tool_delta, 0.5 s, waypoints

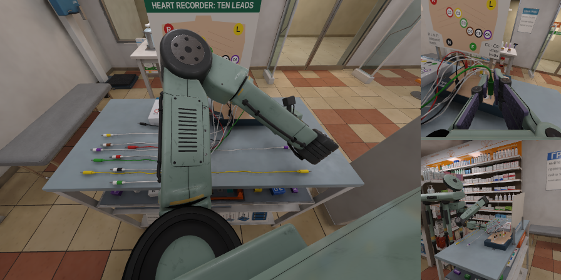R 203 321 450, -24 16 96, 96 -13 26, 11. Base. Camera 1344, 0 76 64, 100 0 0

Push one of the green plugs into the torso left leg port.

R468491547494515512489 B500500500
